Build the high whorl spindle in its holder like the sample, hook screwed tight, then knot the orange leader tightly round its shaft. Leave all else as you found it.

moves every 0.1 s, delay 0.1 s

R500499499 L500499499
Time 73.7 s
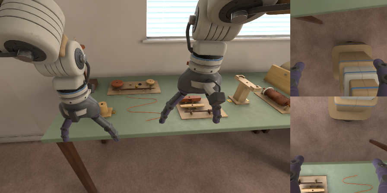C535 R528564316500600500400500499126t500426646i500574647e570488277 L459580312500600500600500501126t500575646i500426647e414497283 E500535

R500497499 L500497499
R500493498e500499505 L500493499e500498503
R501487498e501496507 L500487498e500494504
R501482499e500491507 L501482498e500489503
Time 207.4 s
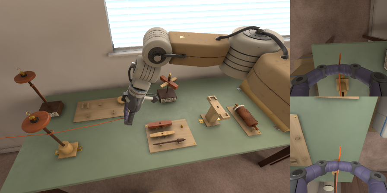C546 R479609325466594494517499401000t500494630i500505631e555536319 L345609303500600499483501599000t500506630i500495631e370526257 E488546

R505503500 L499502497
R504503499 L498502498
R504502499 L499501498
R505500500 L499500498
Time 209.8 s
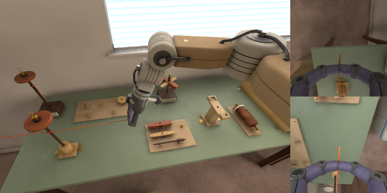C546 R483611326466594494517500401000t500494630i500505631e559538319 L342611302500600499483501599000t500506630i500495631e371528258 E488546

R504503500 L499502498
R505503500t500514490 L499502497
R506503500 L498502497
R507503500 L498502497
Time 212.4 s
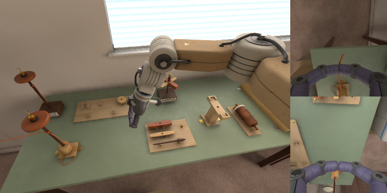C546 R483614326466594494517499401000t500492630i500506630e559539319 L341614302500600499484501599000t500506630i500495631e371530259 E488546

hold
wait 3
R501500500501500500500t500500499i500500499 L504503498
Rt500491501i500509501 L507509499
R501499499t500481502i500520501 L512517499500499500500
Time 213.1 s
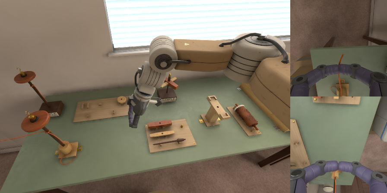C546 R483614326466594494517500401000t500492629i500507630e559539319 L341615302500600499483501599000t500506630i500495631e371531259 E488546

Rt500479501i500522501 L516524500
L520529499501499500500
Rt500494500 L524532498501498500500
Ri500502500 L529533497501497500500
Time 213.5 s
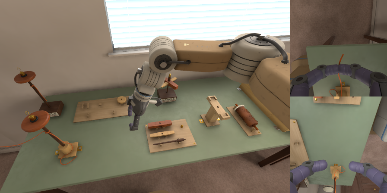C546 R483614326466594494517500401041t500470631i500528631e559539319 L348627302500600499482501598000t500506630i500495631e369537256 E488546

L532534496501496500500
Rt500501499 L531534496501496500500
L530534496501496500500
Rt500502499i500499500 L526531497501497500500
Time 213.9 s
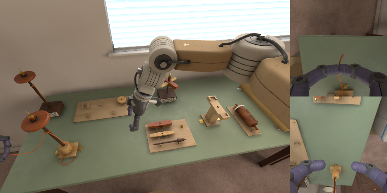C546 R483614326466594494517500401043t500470631i500529631e559539319 L361643301500600500476500597000t500506630i500495631e369545255 E488546

L521528499500498500500
L515525500500499500500
L512522500
L508516500
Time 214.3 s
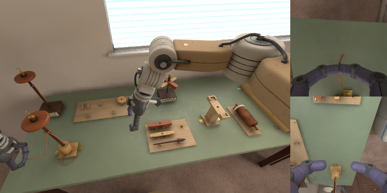C546 R483614326466594494517500401040t500471630i500528631e559539319 L369656301500600500473500596000t500506630i500495631e372552258 E488546

L505509500
L503503499
hold
hold
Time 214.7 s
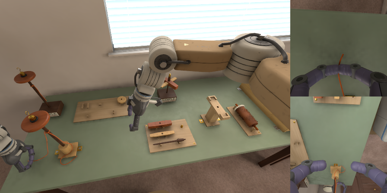C546 R483614326466594494517500401040t500471630i500528631e559539319 L370660302500600500474500596000t500506630i500495631e373554259 E488546

L501498499
hold
hold
L501498499
L500498500
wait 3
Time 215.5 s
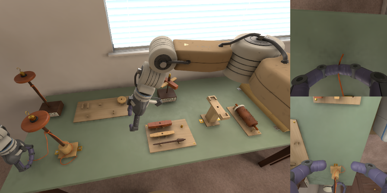C546 R483614326466594494517500401040t500471630i500528631e559539319 L370660302500600500474500596000t500506630i500495631e373554259 E488546

hold
L501497498t500487490i500520485
L501497498500501500500t500495495i500511491
L502497498t500508498i500494497
L502497499t500516501i500483500
L501493499t500518503i500481501
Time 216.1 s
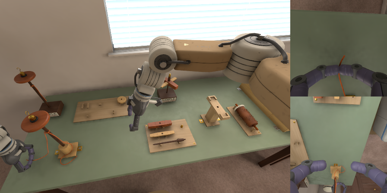C546 R483614326466594494517500401040t500471630i500528631e559539319 L370660301500600500474500597007t500513629i500490629e373554259 E488546

L501488499t500511502i500486502
L500480498i500494500
L499473496t500501500i500498500
L496468493t500505500i500495500
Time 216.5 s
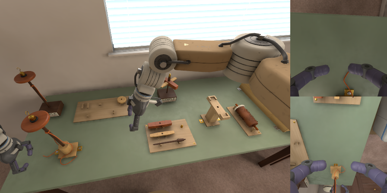C546 R483614326466594494517500401040t500471630i500528631e559539319 L370652301500600500474500597031t500524631i500477630e370549257 E488546

L492465489
L488462484t500503499
L486462482e489478480
L486463481t500500499
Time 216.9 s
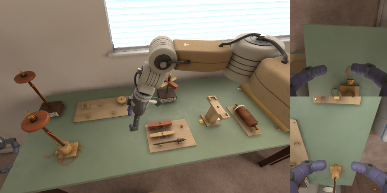C546 R483614326466594494517500401040t500471630i500528631e559539319 L365637295500600501474499597040t500529631i500472631e364540247 E488546

L487466482
L490473486
L494482491
L498491496
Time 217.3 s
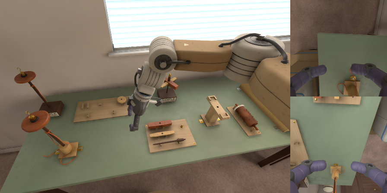C546 R483614326466594494517500401040t500471630i500528631e559539320 L360627290500600501474500597040t500529630i500472631e361536241 E488546

hold
hold
hold
hold
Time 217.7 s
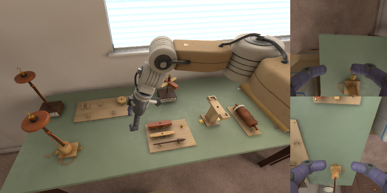C546 R483614326466594494517500401040t500471630i500528631e559539319 L360626290500600500474500597040t500529630i500472631e361535240 E488546

hold
hold
hold
hold
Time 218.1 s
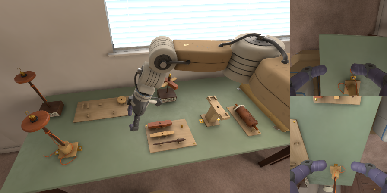C546 R483614326466594494517500401040t500471630i500528631e559539319 L360626290500600500474500597040t500529630i500472631e361535240 E488546

hold
hold
hold
hold
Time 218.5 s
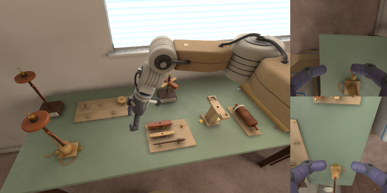C546 R483614326466594494517500401040t500471630i500528631e559539319 L360626290500600500474500597040t500529630i500472631e361535240 E488546

done
